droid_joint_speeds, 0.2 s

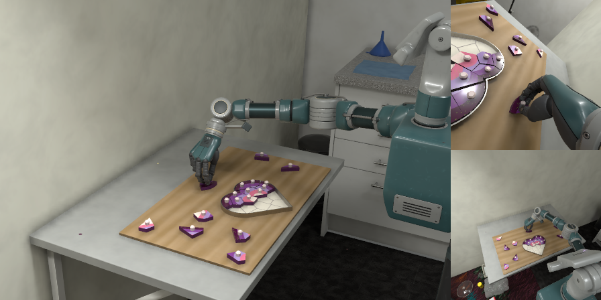R joints 78 24 -81 41 115 -73 -75, 660 -108 36, 1 0 -100, 9 100 0, 5, tips 16 36 124, 24 57 125, 7 56 126, -10 40 62, -21 39 55. Torso joints 630. Base. Camera -103 1299 849, 41 -82 -41, -89 -45 2

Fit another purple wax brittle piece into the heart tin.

[0.02, 0.02, 0.00, 0.04, -0.01, -0.01, 0.04, 1.00, 0.000, 0.000, 0.000, 0.000, 0.000, 0.000, 0.000, 0.000, 0.000, 0.000, 0.000, -0.007, -0.001, -0.001, -0.005, 0.000, 0.000, 0.000, 0.00]
